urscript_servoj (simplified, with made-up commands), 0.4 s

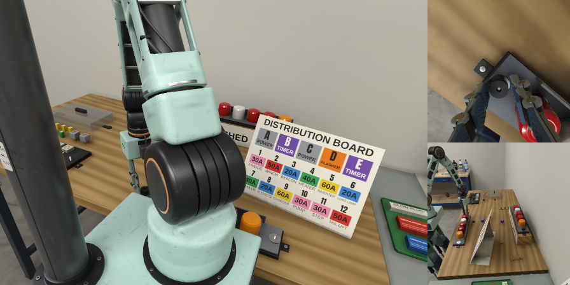R joints -54 30 -8 129 11 21 -17, 275 268 49, 0 0 -100, 82 -58 0, 33. Torso joints 434. Base. Camera -225 -112 558, 82 28 -49, 36 -93 8
servoj([-0.9499, 0.5261, -0.1344, 2.2588, 0.1855, 0.3721, -0.2956])
rq_move(195)
set_torso([0.434])
set_base([0.000, 0.000, 0.0000])

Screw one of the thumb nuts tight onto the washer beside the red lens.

servoj([-0.7543, 0.5249, 0.0846, 2.2562, -0.1196, 0.3746, -0.9398])
